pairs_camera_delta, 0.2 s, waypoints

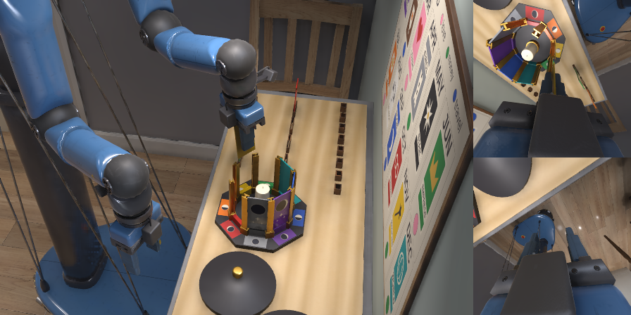R -183 193 1065, 1 72 69, -50 60 -62, 54. L 19 -34 1189, 9 67 73, -57 -57 60, 6. Base. Camera 989, 0 -72 -69

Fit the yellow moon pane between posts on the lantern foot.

R: position x=+1 y=+0 z=+0 | L: position x=-3 y=+5 z=-1 rotation rx=-0.3 ry=-0.2 rz=+0.0 grip=-6 | base forward=+0 left=+0 turn_left=+0.0
